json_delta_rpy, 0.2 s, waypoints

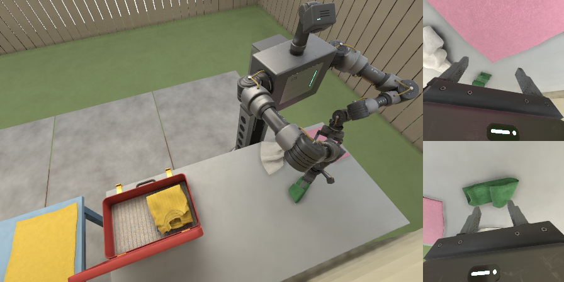R 456 -119 113, 2 -4 -100, 37 -93 5, 58. L 349 127 106, 18 -33 -93, 87 49 0, 104. Base. Camera 626 -744 1146, -51 26 -82, 49 87 -3

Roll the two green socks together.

{"right": {"position": {"x": 4.4, "y": -10.2, "z": 2.9}, "rotation": {"roll": 1.9, "pitch": 1.0, "yaw": -0.5}}, "left": {"position": {"x": 0.4, "y": -1.0, "z": 0.1}, "rotation": {"roll": 0.0, "pitch": 0.0, "yaw": 0.3}}, "base": {"forward": 0.1, "left": 0.0, "turn_left": 0.0}}
